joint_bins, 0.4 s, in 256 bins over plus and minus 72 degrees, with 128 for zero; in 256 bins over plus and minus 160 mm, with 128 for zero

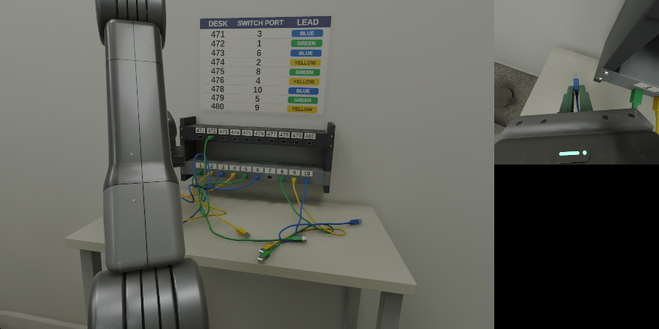R joints -51 38 82 -19 25 22, 541 454 882, 48 37 -80, 68 -73 7, 10. Torso joints 313. Base. Camera -145 -244 1144, 84 50 -22, 51 -86 3

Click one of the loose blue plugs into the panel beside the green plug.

127 120 126 133 139 132 0 128 128 128 128
